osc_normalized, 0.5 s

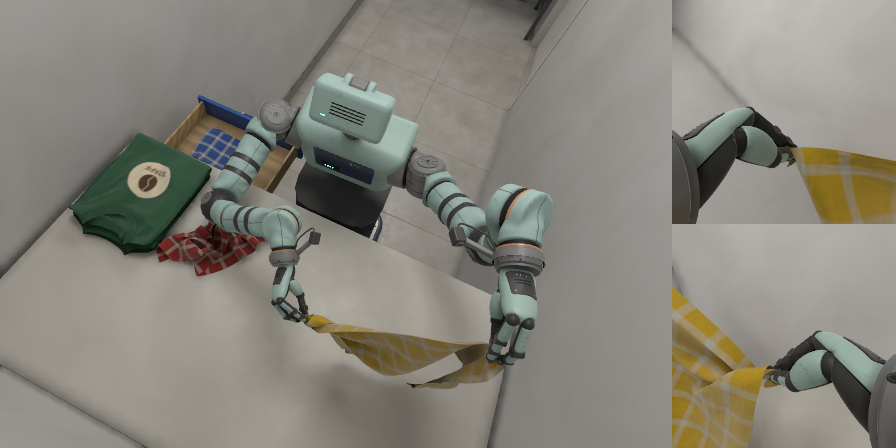R 621 85 1108, 36 80 -49, 93 -27 25, 0, tips 15 35 104, 18 43 106, 4 39 105. L 630 357 1408, 73 15 -66, -65 -12 -75, 0, tips 11 -36 104, 18 -39 105, 3 -38 105. Base. Camera 787 141 1898, -45 -9 -89, -38 92 10

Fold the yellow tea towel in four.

[-0.070, 0.424, -0.108, 0.461, 0.166, 0.111, 1.00, 0.000, 0.000, 0.000, 0.000, 0.000, 0.000, 0.000, 0.000, 0.000, -0.008, -0.177, 0.362, 0.003, -0.025, 0.125, 1.00, 0.000, 0.000, 0.000, 0.000, 0.000, 0.000, 0.000, 0.000, 0.000, 0.000, 0.000, 0.000]
